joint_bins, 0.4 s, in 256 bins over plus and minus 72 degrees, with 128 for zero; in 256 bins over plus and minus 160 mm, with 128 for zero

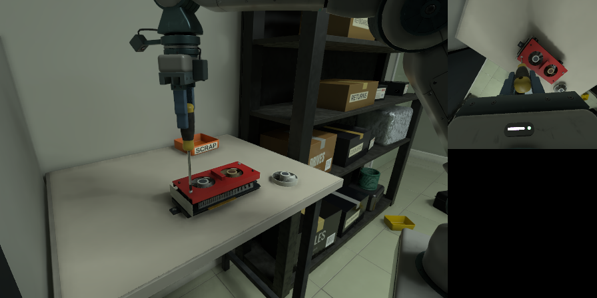R joints -36 31 -20 59 10 92 172, 574 244 222, -1 -1 -100, 47 -88 0, 31. Torso joints 341. Base. Camera 229 559 332, 58 -74 -35, -78 -62 0

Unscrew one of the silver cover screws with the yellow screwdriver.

129 128 131 130 126 126 114 1 128 128 128 128
